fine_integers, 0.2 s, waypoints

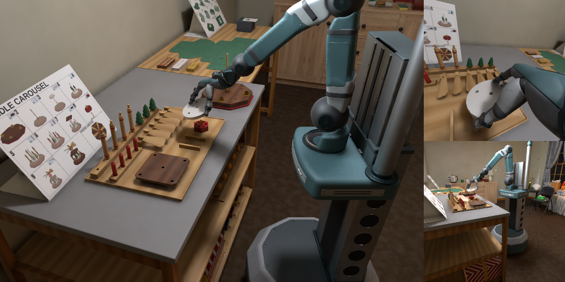R 481 -170 894, 41 25 -88, 52 -85 0, 96, tips 15 -12 122, 21 94 128, 4 113 123. Base. Camera 423 937 1486, 1 -83 -56, -100 -1 -1
48147,-17042,89377,-28147,-7931,-7176,9600,1541,-1181,12241,2075,9357,12758,350,11278,12255,0,0,0

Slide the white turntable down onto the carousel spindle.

46558,-21712,91972,-28740,-6497,-7324,8395,1343,-320,12438,2070,9352,12719,452,10345,12455,-4,0,-6
